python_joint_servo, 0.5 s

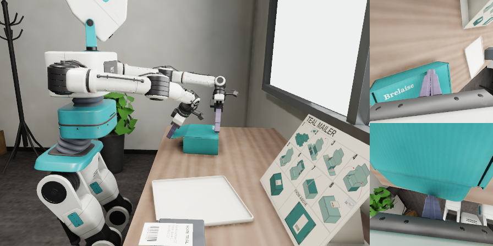R joints 85 -7 -107 60 130 -64 67, 375 177 835, -41 41 -81, -30 -91 -30, 0. L joints 83 21 -89 35 120 -83 2, 615 148 877, -9 -53 -84, -12 -84 54, 0. Torso joints 337. Base. Camera 449 -1127 1249, 0 97 -26, 100 0 1
right.servo_j([1.483, -0.118, -1.860, 1.056, 2.275, -1.120, 1.174])
right.gripper.move(0.000)
left.servo_j([1.452, 0.372, -1.550, 0.607, 2.096, -1.445, 0.028])
left.gripper.move(0.000)
torso.move(0.337)
base.move(0.000, 0.000, 0.000)

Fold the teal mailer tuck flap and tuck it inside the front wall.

right.servo_j([1.532, -0.112, -1.934, 1.147, 2.188, -0.985, 1.230])
left.servo_j([1.448, 0.364, -1.551, 0.594, 2.096, -1.447, 0.022])
left.gripper.move(0.005)
